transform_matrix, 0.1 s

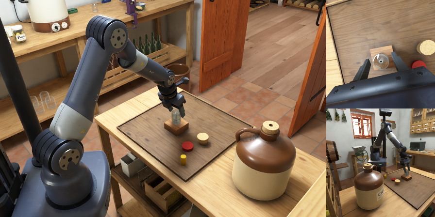R 463 376 104, 25 23 -94, 67 -74 -1, 60. Base. Camera 322 -632 855, 6 81 -58, 99 -11 -4
matrix: 0.700 0.668 0.252 0.463 0.625 -0.744 0.235 0.376 0.344 -0.007 -0.939 0.104; gripper: 0.060
base: 0.000 0.000 0.000

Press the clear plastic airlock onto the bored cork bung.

matrix: 0.700 0.668 0.252 0.462 0.625 -0.744 0.235 0.375 0.345 -0.007 -0.939 0.090
